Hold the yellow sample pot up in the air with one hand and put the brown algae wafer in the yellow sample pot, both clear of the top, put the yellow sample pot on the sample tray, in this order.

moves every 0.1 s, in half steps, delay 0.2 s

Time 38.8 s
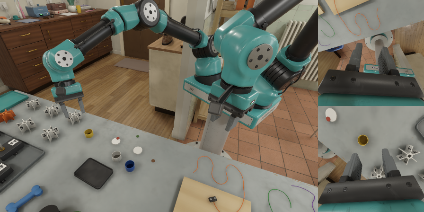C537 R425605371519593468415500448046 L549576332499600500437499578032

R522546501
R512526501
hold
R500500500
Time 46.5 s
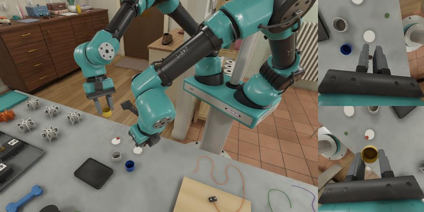C537 R456597368520593469416500446032 L490609344474591532578500562013

L452456517529504522500
L454458518530506520500
L454460518530506520500
L453462520530504520500
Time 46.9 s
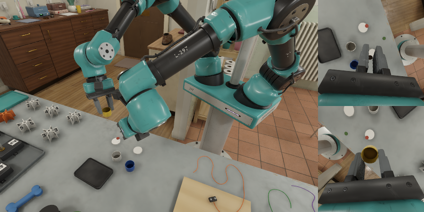C537 R456597368520593469416500446032 L480599348461577551580501560013

L455466524530504520500
L458474526530504520500
L459482532531504518500
L468492533528504516500
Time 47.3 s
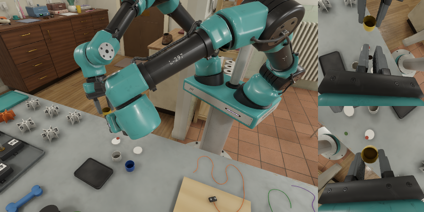C537 R456597368520593469416500446032 L470590352453558567582500557013

L476502532522504514500
L485506524516502509500
L493504510
hold
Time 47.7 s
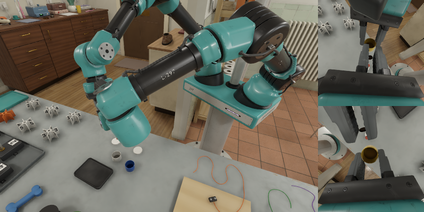C537 R456597368520593469416500446032 L462588358449537578584500555013

hold
hold
L496496509
L490494517
L487496520
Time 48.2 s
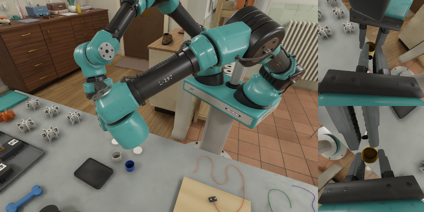C537 R456597368520593469416500446032 L461588360449534579584500554013

L490500517
L491500516
L492502514
L494502511
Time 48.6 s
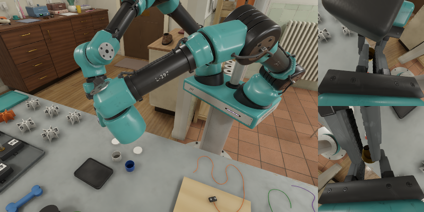C537 R456597368520593469416500446032 L459588363449534579584500554013

hold
hold
L501500498502500501507
hold
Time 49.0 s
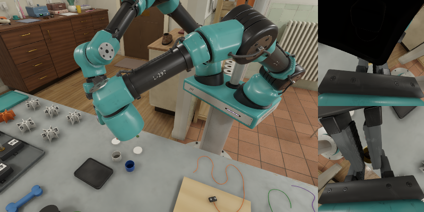C537 R456597368520593469416500446032 L458588366449534579584500554013

hold
hold
L500498497
L510492483
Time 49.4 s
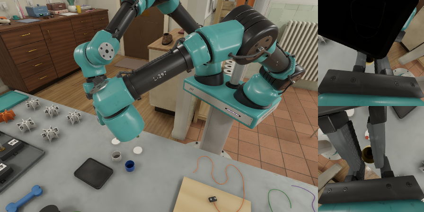C537 R456597368520593469416500446032 L458588365449533579584500554020

R500500497 L525484464498498499500
R499500484500508500500 L541478446497494498500
R500502470500518500500 L554474438494490495500
R499504454500526500500 L565472436489482492500
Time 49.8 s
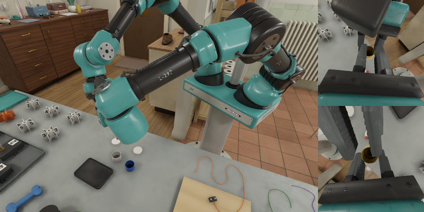C537 R456597368520593468416500446032 L462586360448534578583500556020

R496504445500530500500 L570472443486478489500
R497504440500534500500 L572478451485474486500
R497506440500536500500 L570480457485472486500
R498504439500534500500 L568480459485474486500
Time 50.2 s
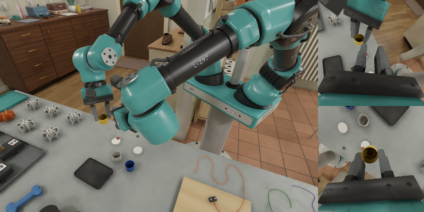C537 R455598357514593465407500464032 L476580347440544567574500567020

R496506439499534502500 L568480459485474484500
R496508439499534502500 L570480457486472482500
R497510440500536500500 L570480457489472482500
R496520445500536500500 L568482459489472482500
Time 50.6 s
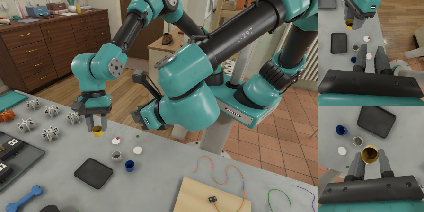C537 R455599344504593463400500490032 L492576339434557548559500581020

R495528446499534502500 L569480462489474482500
R493544450499534502500 L569480462492474481500
R494558455500532500500 L567482460492474481500
R496562469500524500500 L558484466493476482500
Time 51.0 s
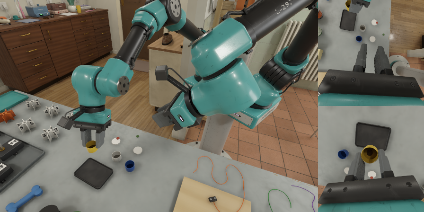C537 R454605331493593463402500520032 L509571329435570528538499592020

R495554484500516500500 L544488475495482486500
R495530494497508500500 L524494488
R498510499 L505498496500498497500
R500500500500500500500 L500500500
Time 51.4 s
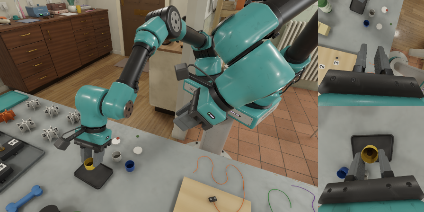C537 R453616326488593465405500533032 L519568324438577517526500597020

hold
hold
R498516499
R497534498
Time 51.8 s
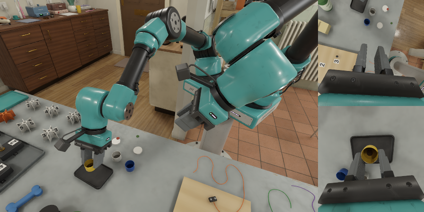C537 R453616326488593464406501533032 L519568324439577517526499597020

R497538498502502501500
R498530499
R498524499
R499518502
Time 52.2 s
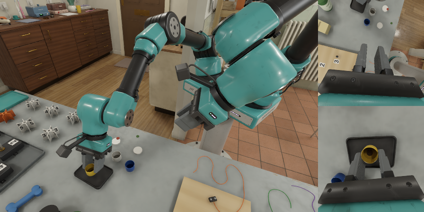C537 R453622325488593465406500533032 L519568324439577517526499597020

R500510500
hold
hold
hold
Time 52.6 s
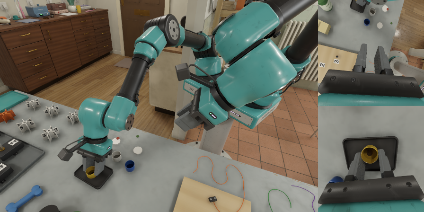C537 R452625325487593465406500534032 L519568324439577517526499597020

R502502501500500500510
R502498501500500500508
R502478507
R505456514
R507430520
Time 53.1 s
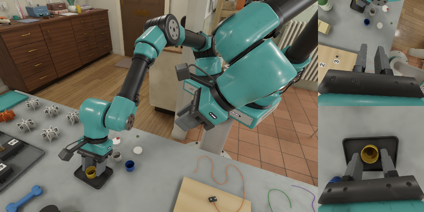C537 R452625326487593465406499534040 L519568324439577517526499597020

R508412523
R509400522
R507402518
R505418514
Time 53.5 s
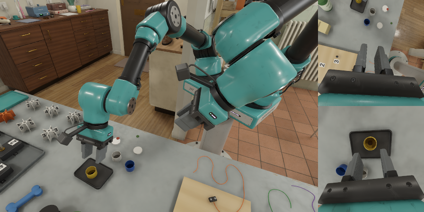C537 R454611330487593465406499534040 L519568324439577517526499597020

R504440511
R504468505
hold
hold
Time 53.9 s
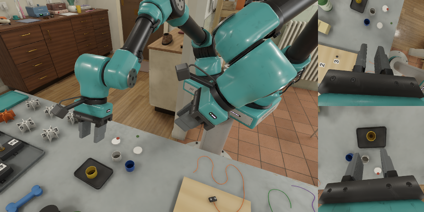C537 R455593333487593465406500534040 L519568324439577517526499597020

hold
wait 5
R500498500
hold
hold
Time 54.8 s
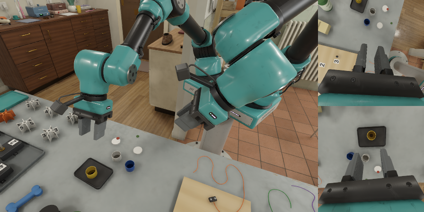C537 R455592333487593465406500534040 L519568324439577517526499597020

hold
hold
hold
hold
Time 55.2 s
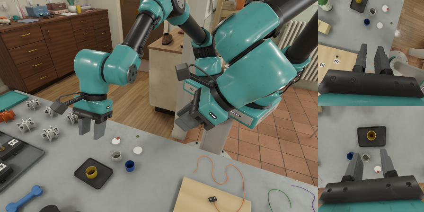C537 R455592333487593465406500534040 L519568324439577517526499597020

hold
hold
hold
hold
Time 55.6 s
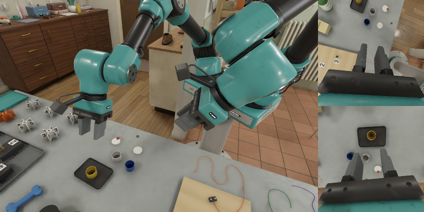C537 R455592333487593465406500534040 L519568324439577517526499597020

done
